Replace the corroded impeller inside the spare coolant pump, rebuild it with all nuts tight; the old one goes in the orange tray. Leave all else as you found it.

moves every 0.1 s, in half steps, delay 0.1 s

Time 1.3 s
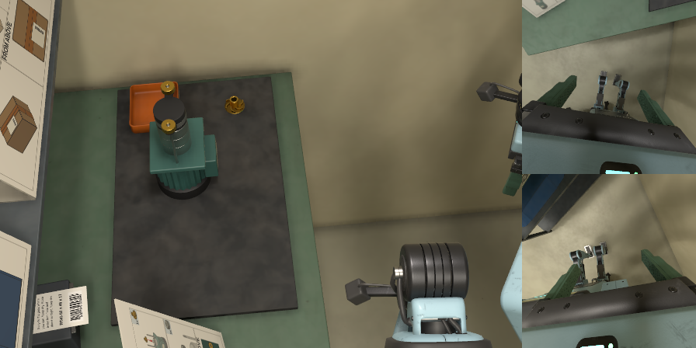C557 R600766430500600500534500594110e665731466 L544753348500600501534499594110e551735280

hold
R500496500 L500496500
R501484498e502486501 L503484500e502486501
R503470500e503472500 L503468500e506470499
R503458500e504460498 L503456500e509458501
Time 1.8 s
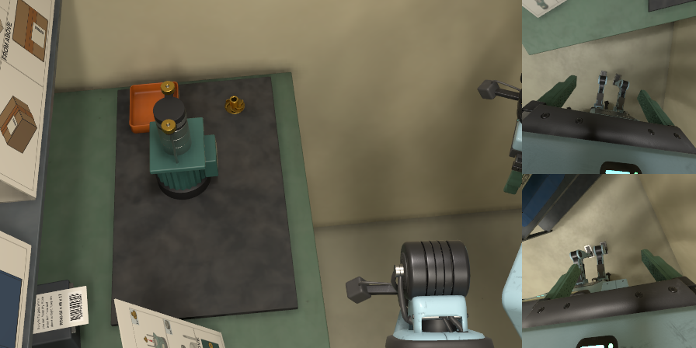C557 R600763430499600500534500594110e665729466 L545751348500600501534499594110e551734280

R500448500e502456494 L501450498e510456503
R500450500502500501500e502458494 L500450500e510456503
R500458500e502460497 L500456500e509458501
R500458500e502458497 L500456500500500503500e509456501
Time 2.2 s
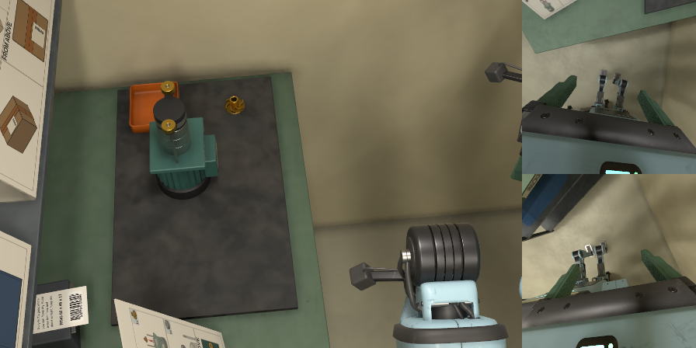C557 R600752430499600501534499594110e666718465 L545739348500600501534499594110e554722281

R500458500e502458497 L500458500e507458500
R500456500e503458495 L500458500500500500500e509458501
R498460499e503460495 L499462502e509460501
R498464499e502462497 L499464502e506462502
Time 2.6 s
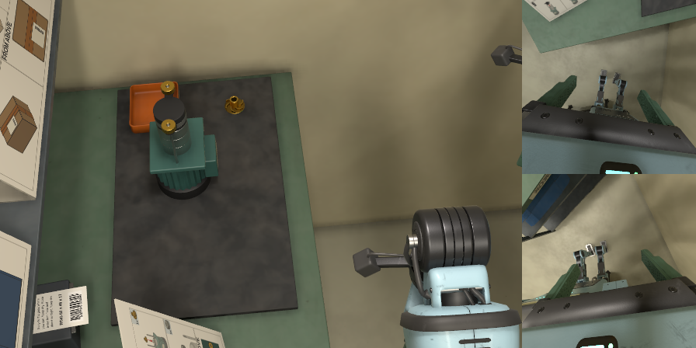C557 R600743430499600501534500594110e666711464 L545731348499600501534499594110e555715281

R499464502e501462498 L498462499e504462501
R499460502e502460497 L498460499e504460501
R500466500e501460498 L499466502e503462500
R498478499498500499500e500466500 L497480500e501470498
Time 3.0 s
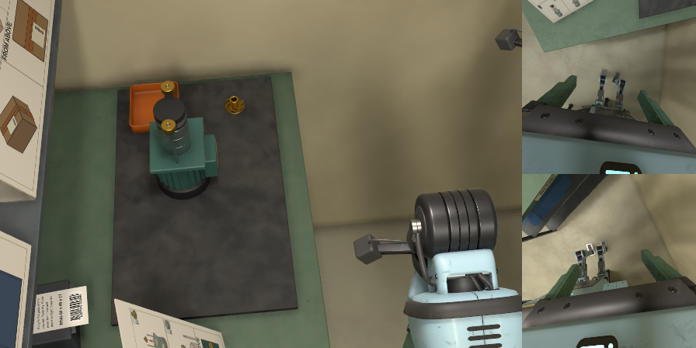C557 R600735430499600501534500594110e666703464 L545722348499600501534499594110e557707281

R497494500 Le500486497
L497502500500500497500
hold
hold
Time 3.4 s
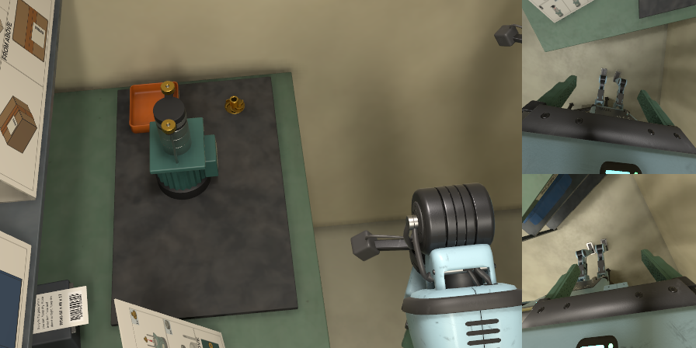C557 R600734430500600500534500594110e666698464 L544721348501600501534499594110e556703281

hold
B501499501
B506496507
B515491518
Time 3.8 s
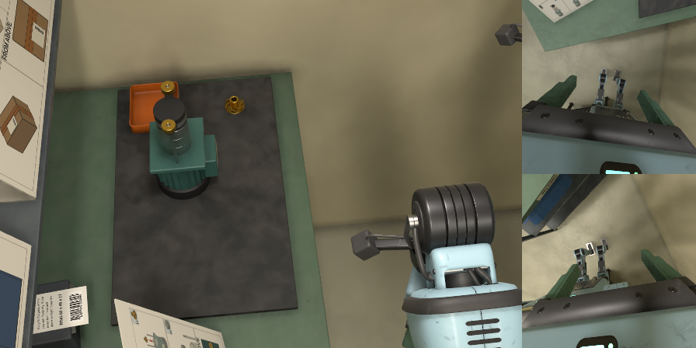C557 R599733430499600500533500594110e666698464 L544721348501600501534499594110e556703281

B525485531
B535480542
B543476552
B550473560
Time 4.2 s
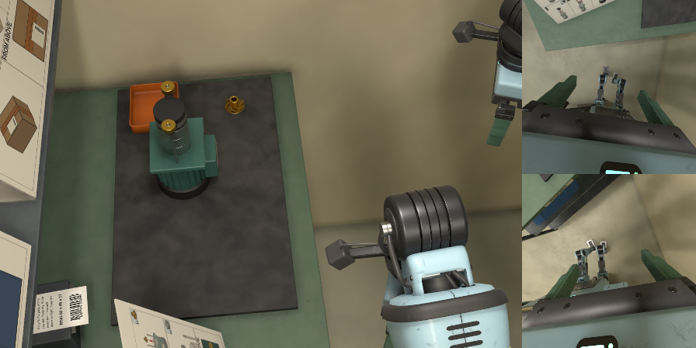C557 R582733434499600500524500597110e648698473 L535721347500600501524499597110e554703281

R497500500 B554470566
L497502500500500500500 B556469567
L500500500 B558468569
B557469568
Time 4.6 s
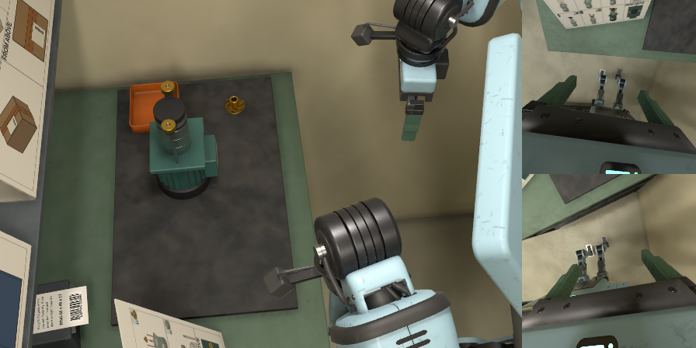C557 R545733437499600500504500600110e605698487 L517721342500600501504499600110e549703281

B553471564
B547474557
B540478550
B533482541
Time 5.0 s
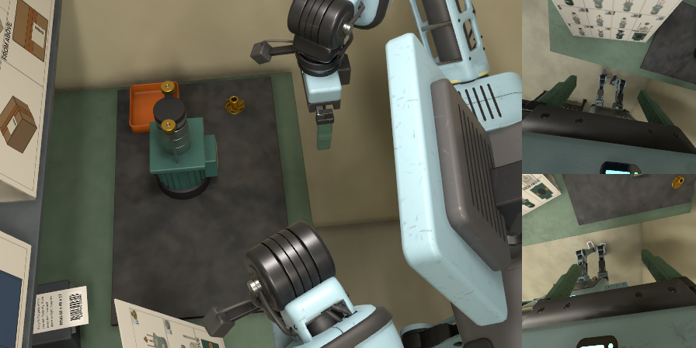C557 R511734432500600500485500599110e558698493 L500721334500600501485499599110e544703281

B524486529
B513492516
L506498499
hold
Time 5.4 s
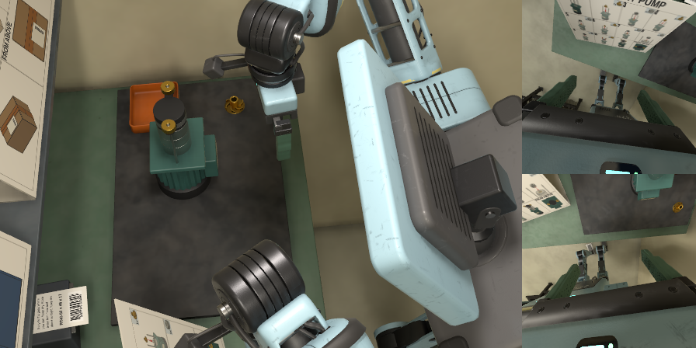C557 R497734429500600500478500597110e536698493 L494721330500600501478499598110e542703280

hold
hold
hold
hold
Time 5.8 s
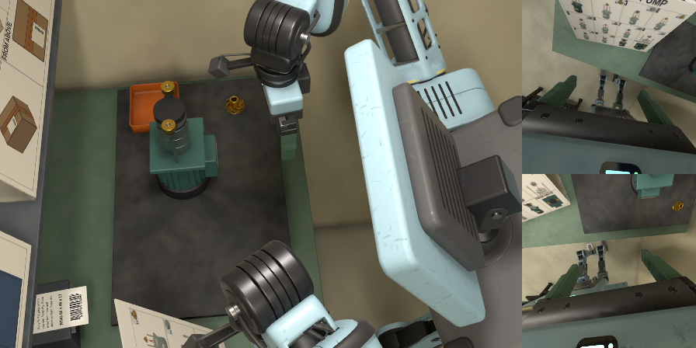C557 R499734428499600500478500598110e537698493 L495721330500600501478499598110e542703280

hold
R488494506500538500500
R472492515500578500500
R462498519500600500500
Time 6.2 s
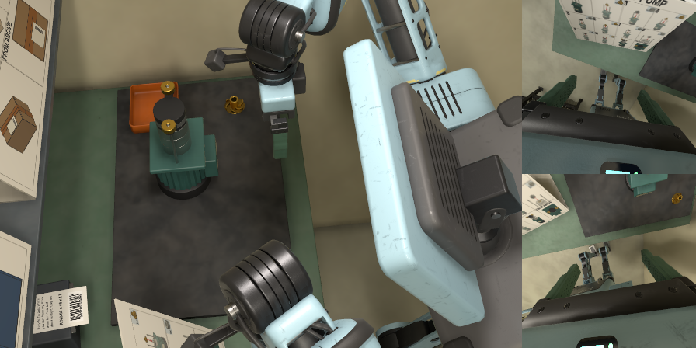C557 R497733430499600500497500600110e537698492 L495721330500600501478499598110e542703280

R459504520500608500500
R458508522502608501500
R457510523502610501500e498492489
R459512523500610500500e483506500
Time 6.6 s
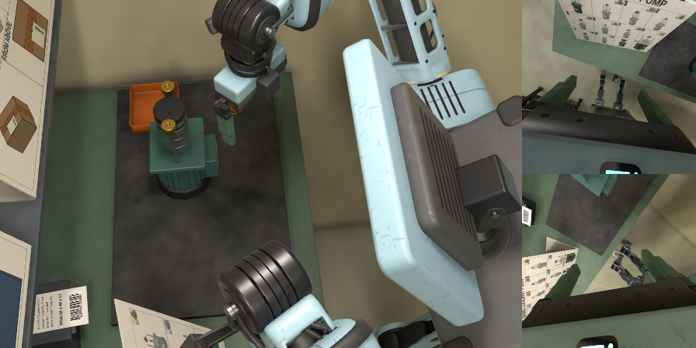C557 R488734434499600501570500571110e540693489 L495721330500600501478499598110e542703280

R457514523500612500500e477512501
R457516523502612501500e483506496
R461516521500610500500e482506497
R461514521500610500500e480508501
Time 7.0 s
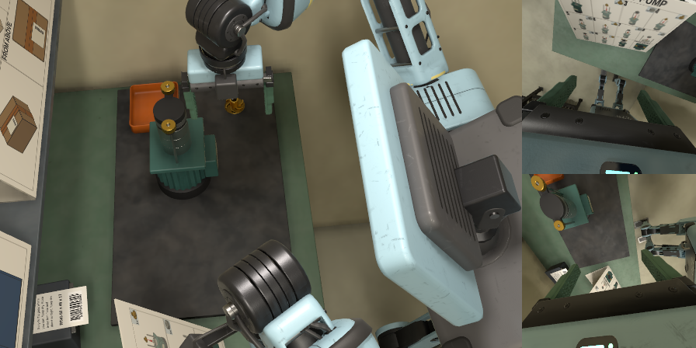C557 R477737440500600500599500485110e536695488 L495721330500600501478499598110e542703280

R459518523500610500500e478510499
R458520522502612501500e480510498
R459518520502612501500e478510497
R462518519502612501500e478510497
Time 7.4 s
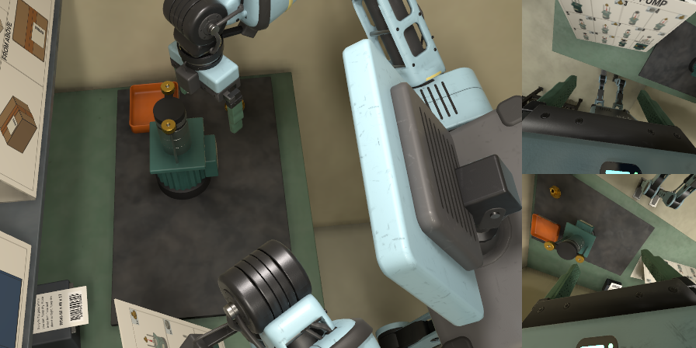C557 R470741444500600500563500422110e532697488 L495721330500600501478499598110e542703280

R461520521500610500500e478512497
R461522521500610500500e478512497
R461522521502612501500e479510495
R462522519502610501500e478512497
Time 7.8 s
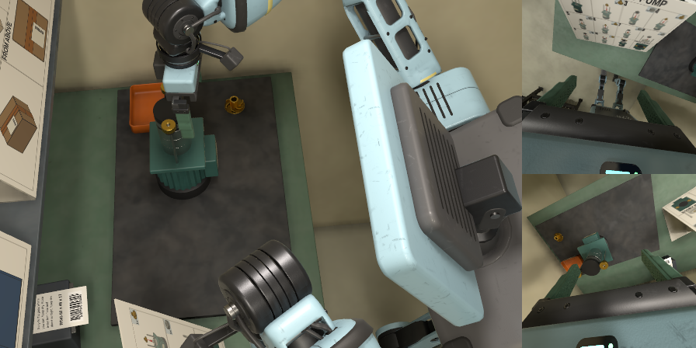C557 R461745448501600500485500401110e527699487 L495721330500600501478499598110e542703280

R463526518500610500500e476518500
R464528519500610500500e478514497
R464530519502612501500e479512495
R468530517502610501500e480510493
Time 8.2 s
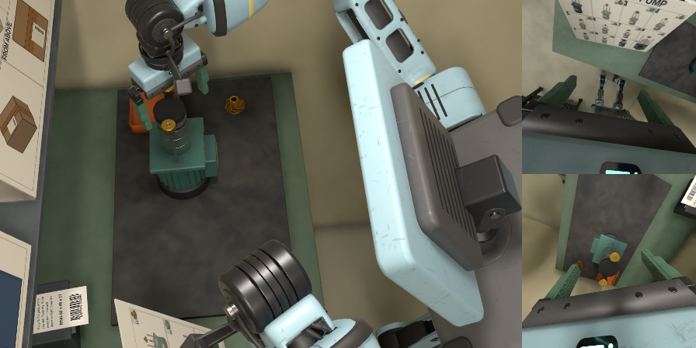C557 R453751453500600500416500445110e522702486 L495721330500600501478499598110e542703280

R472534515500610500500e485504490
R480540511500610500500e490496486
R488540506502596501500e495492487
R496524502500558500500
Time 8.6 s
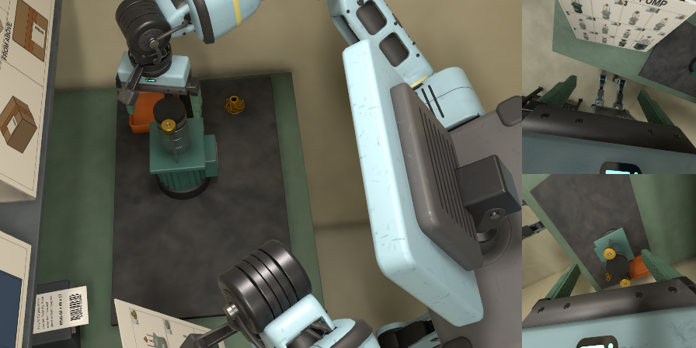C557 R447760456500600500405500531110e519703483 L495721330500600501478499598110e542703280

R500508500500522500500
hold
hold
hold
R502506501500532500460e497510510
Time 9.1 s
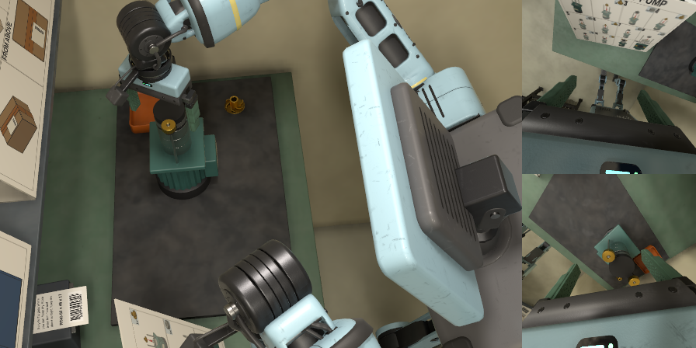C557 R447761456500600500409500540110e519702483 L495721330500600501478499598110e542703280

R503514502500564500460
R503522502500564500460
R503524500500546500460
R502524501500524500462
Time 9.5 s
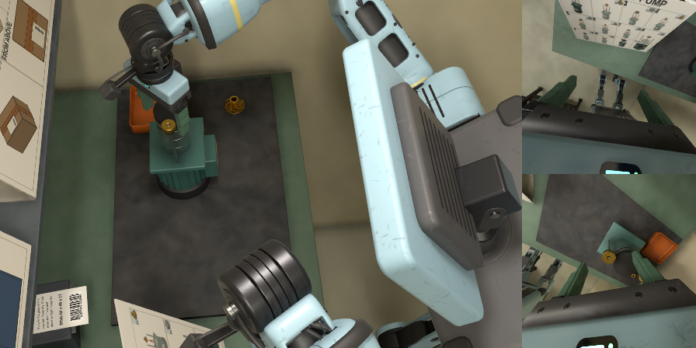C557 R448763456500600500427500569073e519702484 L495721330500600501478499598110e542703280

R500518500
R500516500
R500514500e495510507
R500508500
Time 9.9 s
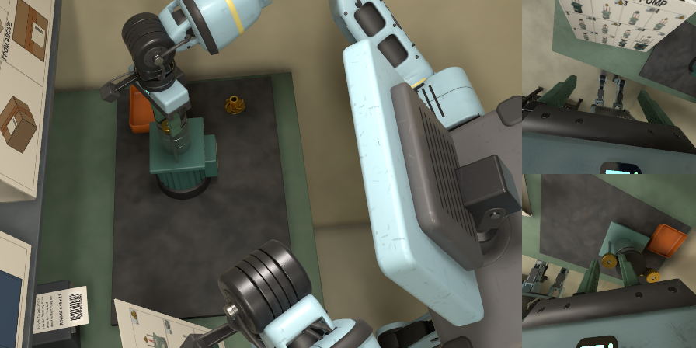C557 R448768456500600500435500576035e519703484 L495721330500600501478499598110e542703280

R500502500500500500481
hold
hold
hold
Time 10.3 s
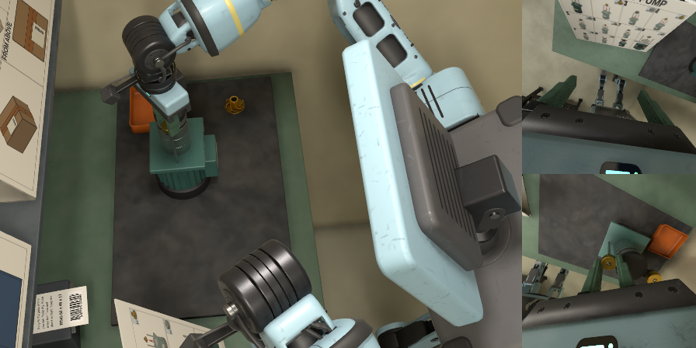C557 R448769456500600500435500576025e519704484 L495721330500600501478499598110e542703280

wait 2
R500500500500450500500
R500498500500402500500
R500498500498384499500
R501498498498380499500
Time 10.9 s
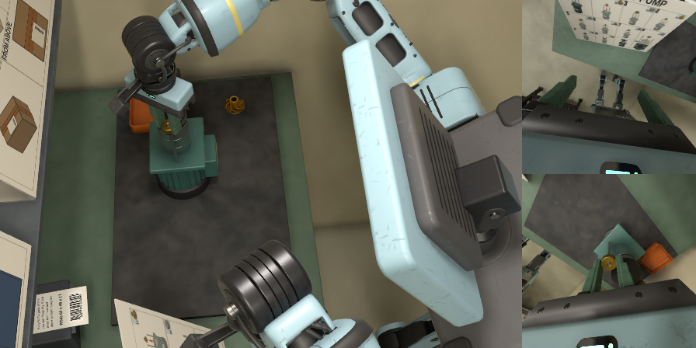C557 R448769456500600500408500539025e518706486 L495721330500600501478499598110e542703280

R501498498498380499500e491530523
R501498498498382499500
R503498500498382499500
R503498500498380499500
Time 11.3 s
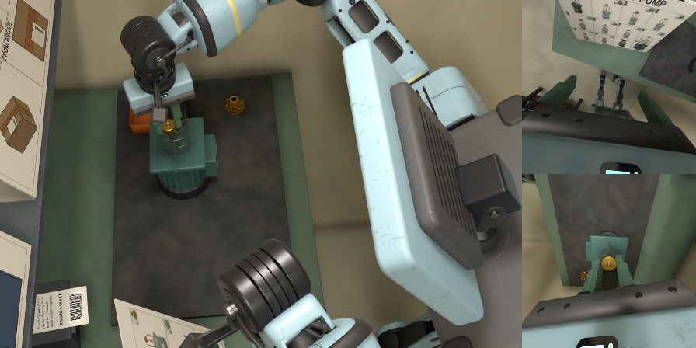C557 R448769456500600500412500453025e516711490 L495721330500600501478499598110e542703280

R503498500498382499500
R503498500497382500500e494524513
R503498500497382500500
R502498501498380499500
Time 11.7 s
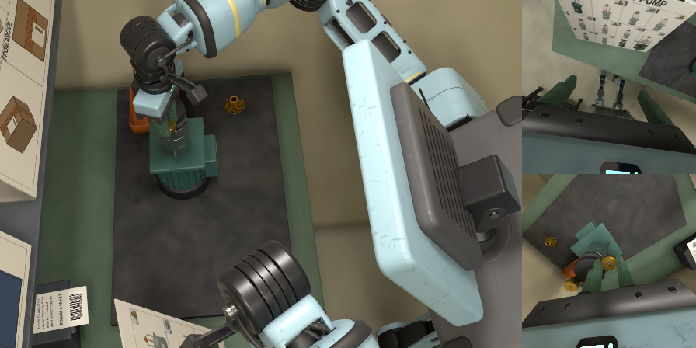C557 R448769456500600500493500400025e515717493 L495721330500600501478499598110e542703280

R502498501498382499500
R502498501498382499500e496520509
R502498501498382499500
R502498501498382499500
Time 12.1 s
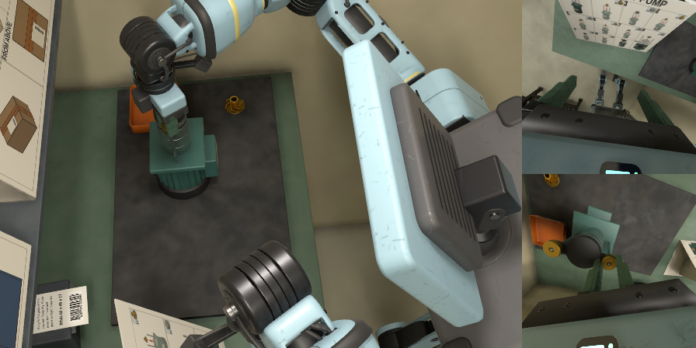C557 R448769456500600501572500431025e514720495 L495721330500600501478499598110e542703280

R502498501498380499500
R502498501498380499500e495516507
R502498501498380499500
R502498501498380499500
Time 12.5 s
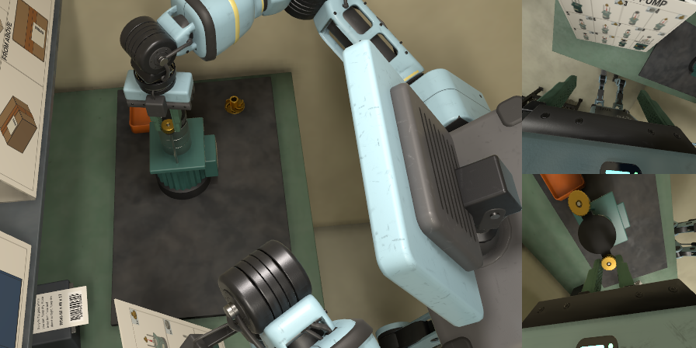C557 R448769456500600500599500514025e513723496 L495721330500600501478499598110e542703280

R502498501498382499500
R502498501500382500500e495514504
R500498503500382500500
R500498503500380500500
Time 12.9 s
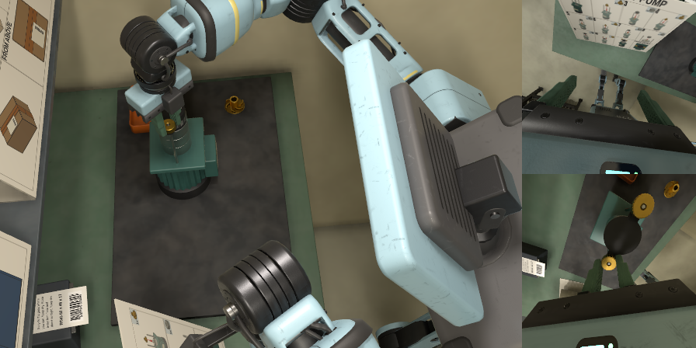C557 R448769456500600500552500585025e512726497 L495721330500600501478499598110e542703280

R502498501500380500500
R500498500498390499514e496512502
R500498500498430499511
R500500500500476500500
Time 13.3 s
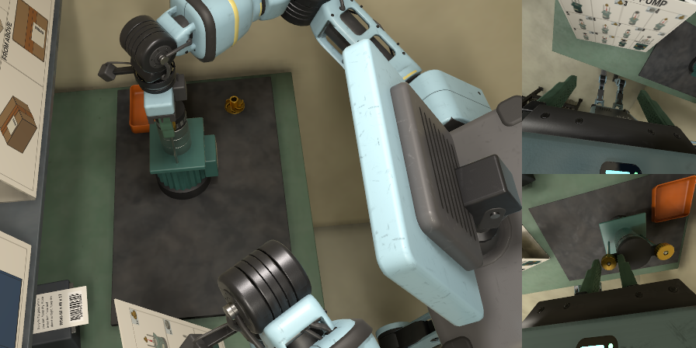C557 R448769456500600500483500599037e512727497 L495721330500600501478499598110e542703280

R500500500
R500500500500508500500
R500500500500550500500
R500500500500592500500
